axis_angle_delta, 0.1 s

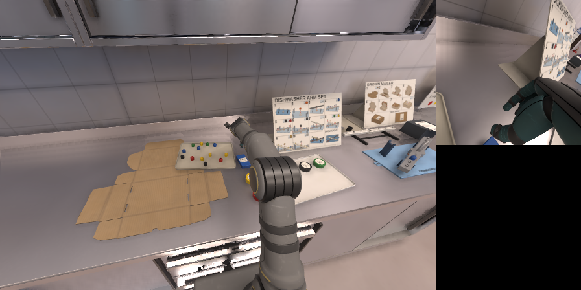R 629 -123 76, 29 9 -95, 38 -93 3, 16, tips 13 20 104, 13 59 106, 5 37 62. Base. Camera 25 141 565, 78 -16 -61, -20 -98 0

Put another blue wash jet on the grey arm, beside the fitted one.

position: 6.7 8.8 -2.3; rotation: 0.43 -0.90 -0.08 9.4; gripper: 1.6; thumb: 0.0 0.0 0.0; index: 0.0 0.0 0.0; middle: 0.0 0.0 0.0
base: 0.0 0.0 0.0
